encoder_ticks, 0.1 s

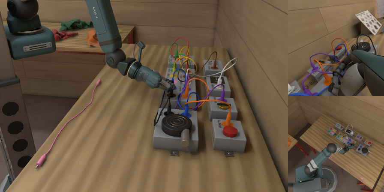R joints 65 53 110 -51 72, 366 -578 80, 80 -38 -46, -42 -91 0, 0, tips 18 37 106, 19 51 108, 6 44 63. Torso joints 681. Base. Camera -236 -1177 481, 54 70 -46, 79 -61 0
2791,2650,3297,1466,2872,0,18,37,106,19,51,108,6,44,63,681,0,0,2048

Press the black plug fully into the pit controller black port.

2790,2663,3293,1463,2872,0,20,51,99,22,39,99,6,45,63,681,0,0,2048
